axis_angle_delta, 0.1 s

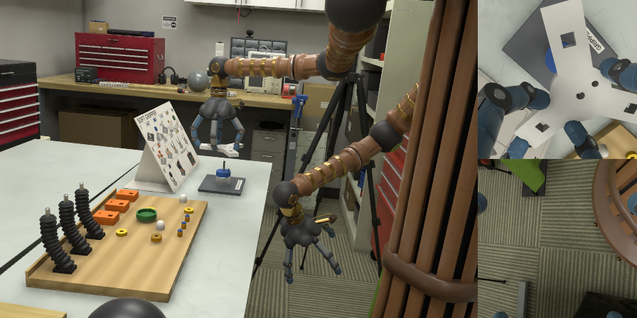R 361 16 620, 5 -52 -85, -13 84 -52, 195, tips 0 -110 179, 109 0 179, 0 109 179, -109 0 179. L 767 182 909, -1 0 -100, -60 -80 0, 119, tips 0 75 179, 24 0 177, 0 -64 178, -25 0 177. Base. Camera -601 907 1311, 82 -50 -28, -50 -86 7

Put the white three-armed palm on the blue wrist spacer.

right position: 0.0 0.0 0.0; rotation: -0.97 0.26 0.03 0.1; index: 0.0 0.0 0.0; middle: 0.0 0.0 0.0; ring: 0.0 0.0 0.0
left position: 1.4 -1.4 -1.6; rotation: -0.67 -0.74 -0.12 0.7; gripper: 10.5; thumb: 0.0 -2.2 -0.3; index: -2.4 0.0 -1.4; middle: 0.0 3.0 -0.8; ring: 2.2 -0.1 -1.2
base: 0.0 0.0 0.0
